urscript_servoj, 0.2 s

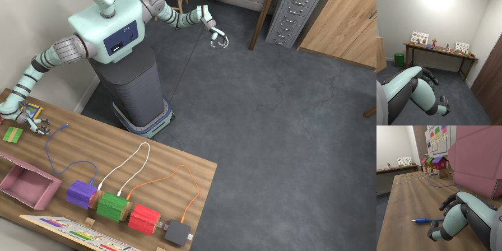R joints -39 26 59 91 144 -99 7, 106 -545 40, 31 70 -64, 91 -41 0, 17, tips 14 19 91, 14 60 91, 5 37 62. L joints -2 31 36 138 74 -86 95, 419 376 202, 60 -60 -53, -71 -71 0, 17, tips 14 -19 90, 14 -60 92, 5 -37 63. Torso joints 223. Base. Camera 948 -325 1210, -28 26 -92, 67 74 0
servoj([-0.6871, 0.4519, 1.0380, 1.5960, 2.5085, -1.7349, 0.1267]) # right
rq_move(202) # right
set_thumb([0.014, 0.019, 0.091]) # right
set_index([0.014, 0.060, 0.091]) # right
set_middle([0.005, 0.037, 0.062]) # right
servoj([-0.0287, 0.5429, 0.6309, 2.4147, 1.2944, -1.5020, 1.6571]) # left
rq_move(201) # left
set_thumb([0.014, -0.019, 0.090]) # left
set_index([0.014, -0.060, 0.092]) # left
set_middle([0.005, -0.037, 0.063]) # left
set_torso([0.223])
set_base([0.000, 0.000, 0.0000])

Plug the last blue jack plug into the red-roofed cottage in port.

servoj([-0.6860, 0.4455, 1.0354, 1.6049, 2.5014, -1.7298, 0.1271]) # right
rq_move(200) # left
set_thumb([0.014, -0.018, 0.091]) # left
set_index([0.014, -0.060, 0.091]) # left
set_middle([0.005, -0.037, 0.064]) # left
set_base([0.000, 0.000, -0.0001])
